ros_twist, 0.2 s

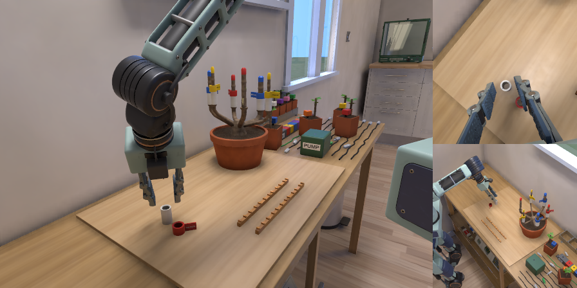R 468 312 85, 47 -12 -88, -24 -97 1, 40. Camera -50 416 376, 86 -38 -33, -42 -91 -4

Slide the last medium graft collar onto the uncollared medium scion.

twist: {linear: {x: -0.001, y: 0.001, z: -0.046}, angular: {x: 0.00, y: 0.00, z: 0.00}}
gripper: {position: 0.040}
